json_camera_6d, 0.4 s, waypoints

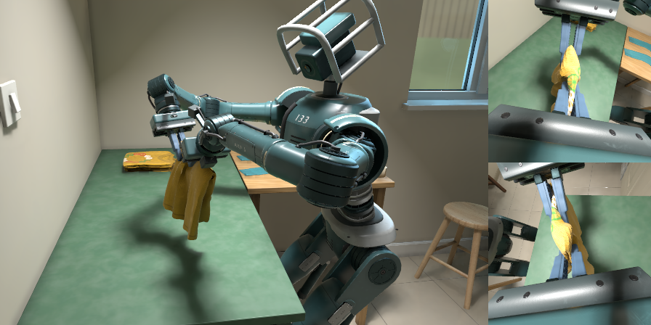R -165 -19 1099, 32 92 -21, -86 19 -48, 8. L -129 -2 1055, -38 33 86, 89 -12 44, 7. Base. Camera 616, 3 -94 -33
{"right": {"position": [-0.165, -0.019, 1.099], "rotation": [0.402, -0.337, -0.851, -0.857, 0.188, -0.479], "gripper": 0.008}, "left": {"position": [-0.129, -0.002, 1.055], "rotation": [-0.249, -0.936, 0.250, 0.890, -0.119, 0.441], "gripper": 0.007}, "base": [0.000, 0.000, 0.000]}

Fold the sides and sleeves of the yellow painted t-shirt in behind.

{"right": {"position": [-0.163, -0.019, 1.099], "rotation": [0.396, -0.336, -0.855, -0.862, 0.186, -0.472], "gripper": 0.006}, "left": {"position": [-0.127, -0.002, 1.055], "rotation": [-0.244, -0.936, 0.253, 0.894, -0.116, 0.434], "gripper": 0.005}, "base": [0.000, 0.000, 0.000]}
